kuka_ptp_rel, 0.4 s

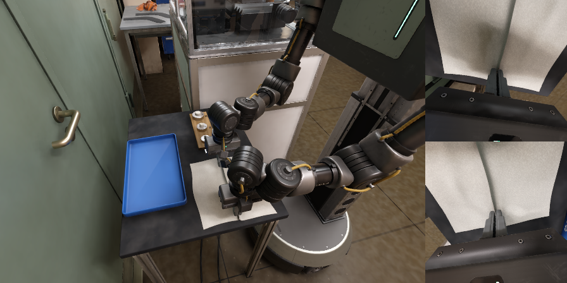R joints 18 -8 -35 84 20 -103 -72, 470 -34 14, 0 0 -100, 100 -3 0, 2. L joints 13 -9 1 92 -33 -107 -58, 476 158 14, 0 0 -100, -100 3 0, 2. Torso joints 765. Base. Camera 627 432 594, -19 -70 -69, -97 26 0

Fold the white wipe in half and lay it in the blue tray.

R: PTP_REL {A1 1.23, A2 2.90, A3 -3.83, A4 10.55, A5 0.73, A6 -5.09, A7 3.66}
R: GRIP(3.3)
L: PTP_REL {A1 -1.29, A2 0.35, A3 -4.07, A4 11.26, A5 10.54, A6 -3.94, A7 -7.94}
L: GRIP(3.5)
